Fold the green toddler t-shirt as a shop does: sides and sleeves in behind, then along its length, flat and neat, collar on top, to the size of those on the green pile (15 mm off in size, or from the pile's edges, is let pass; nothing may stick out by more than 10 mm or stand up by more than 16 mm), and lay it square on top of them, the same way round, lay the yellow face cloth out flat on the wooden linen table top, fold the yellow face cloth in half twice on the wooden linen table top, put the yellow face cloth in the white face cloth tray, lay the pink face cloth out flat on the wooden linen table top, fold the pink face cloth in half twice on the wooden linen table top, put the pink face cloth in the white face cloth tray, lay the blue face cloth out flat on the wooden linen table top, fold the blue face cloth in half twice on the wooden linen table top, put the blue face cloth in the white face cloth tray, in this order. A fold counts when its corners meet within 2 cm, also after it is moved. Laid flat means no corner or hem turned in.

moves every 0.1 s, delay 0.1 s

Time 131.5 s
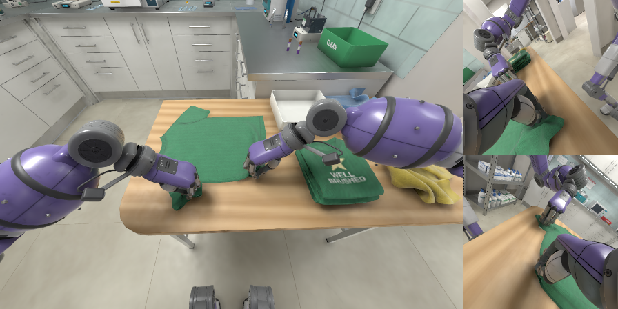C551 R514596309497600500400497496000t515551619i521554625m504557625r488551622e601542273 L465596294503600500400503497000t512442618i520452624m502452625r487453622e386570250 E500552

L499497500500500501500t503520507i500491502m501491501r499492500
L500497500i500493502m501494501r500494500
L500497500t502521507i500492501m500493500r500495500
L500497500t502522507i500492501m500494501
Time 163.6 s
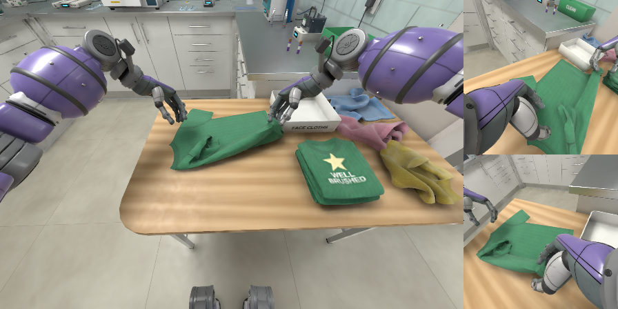C551 R529574343456567441464547581031t515523624i521570625m504570625r488571622e592528285 L452576348541573445458461418039t515480624i521426626m504426626r487426622e401545285 E500552

L510499498510515500500
L511500498510515500500
L511500498509515499500t500501500i500499500m500499500r500499500
Ri500500501 L510500498509516499500
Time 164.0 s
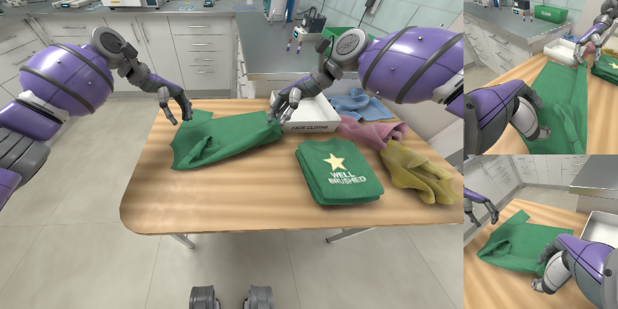C551 R529574343456567441464547581031t515523624i521570625m504570625r488571622e592528285 L456575348529581449441473424040t515480624i521426626m504426626r487425622e403546286 E500552

L510500498509516499500
Rm500500501 L510500498509515500500
L511501498509516500500
L510501498509516499500
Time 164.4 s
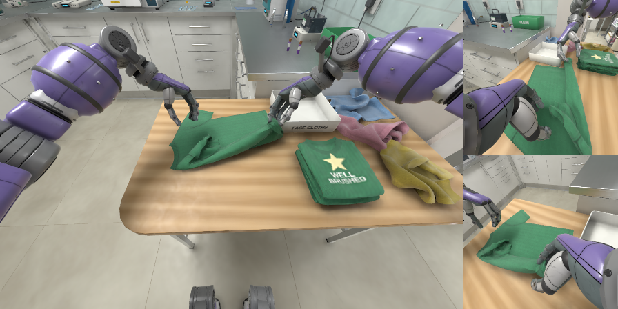C551 R529574343456567441464547581032t515523624i521570626m504571625r488571622e592528285 L459576347519587454426483436041t515481624i521425626m504425626r487425622e406546288 E500552

L510501498509515499500
L509501497509515499500
Rm500500499 L509502497509515500500t500501500e504498503
L509502498508514500500
